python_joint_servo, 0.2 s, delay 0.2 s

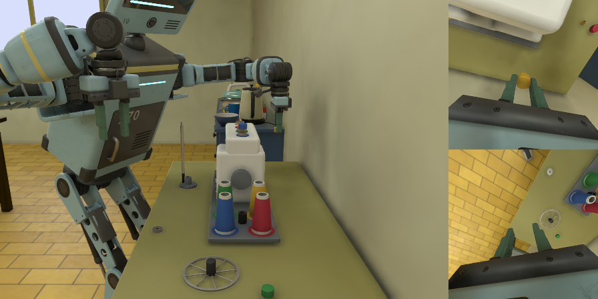R joints 127 76 -76 115 -77 111 -120, 398 -405 343, 0 0 -100, 33 95 0, 38. L joints 120 57 -91 102 -87 92 -104, 508 320 230, 1 1 -100, -51 86 0, 26. Torso joints 415. Base. Camera 968 -958 517, -46 85 -27, 88 48 0
right.servo_j([2.211, 1.335, -1.328, 2.000, -1.343, 1.938, -2.096])
right.gripper.move(0.038)
left.servo_j([2.102, 0.991, -1.586, 1.773, -1.526, 1.613, -1.824])
left.gripper.move(0.026)
torso.move(0.415)
base.move(0.000, 0.000, 0.000)

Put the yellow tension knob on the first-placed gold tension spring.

right.servo_j([2.210, 1.335, -1.329, 2.001, -1.344, 1.937, -2.097])
left.servo_j([2.228, 1.010, -1.526, 2.016, -1.374, 1.728, -1.549])
left.gripper.move(0.000)
